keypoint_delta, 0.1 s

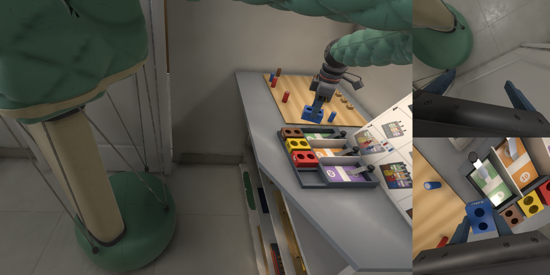R 420 428 673, 0 100 0, -39 0 -92, 49. L -624 650 909, 0 100 0, -77 0 63, 110. Base. Camera 1306, 5 65 75, 100 -7 0

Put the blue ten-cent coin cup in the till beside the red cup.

R486493447490501494508501508 L500500500 B500500500
